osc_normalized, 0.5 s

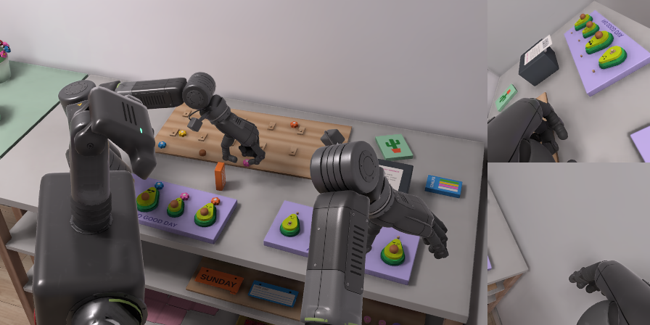R 519 -176 327, 0 0 -100, 100 0 0, 96, tips 15 -12 123, 21 106 124, 4 106 125, -13 107 122, -28 104 102. L 388 391 75, 0 -1 -100, -90 44 0, 15, tips 17 -26 106, 17 -68 108, 7 -44 75, -10 -41 66, -21 -39 60. Base. Camera 173 -760 1034, 14 76 -63, 98 -21 -3

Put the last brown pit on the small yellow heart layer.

[-0.002, 0.002, 0.001, -0.004, -0.001, 0.000, -1.00, 0.000, 0.000, 0.000, 0.000, 0.000, 0.000, 0.000, 0.000, 0.000, 0.000, 0.000, 0.000, 0.000, 0.000, 0.000, -0.347, 0.621, -0.007, -0.012, -0.004, -0.284, 0.68, 0.000, 0.000, 0.000, 0.000, 0.000, 0.000, 0.000, 0.000, 0.000, 0.000, 0.000, 0.000, 0.000, 0.000, 0.000, 0.000, 0.000, 0.000]
